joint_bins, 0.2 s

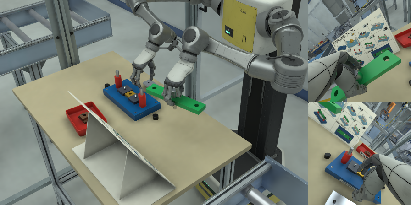R joints 80 54 -90 131 40 -76 99, 581 -87 91, 1 0 -100, 99 10 1, 60, tips 12 13 134, 25 88 136, 6 89 136, -11 43 71. L joints 72 65 -63 128 56 -97 96, 621 226 197, 0 0 -100, -94 -35 0, 41, tips 14 -21 134, 26 -78 135, 6 -78 135, -11 -47 60. Torso joints 742. Base. Camera 1211 1151 986, -38 -71 -59, -86 51 -5

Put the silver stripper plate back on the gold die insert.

119 137 125 149 115 119 137 147 128 128 128 128 128 128 128 128 128 128 128 128 128 128 128 128 128 128 128 65 128 128 128 128 128 128 128 128 128 128 128 128 128 128 128 128
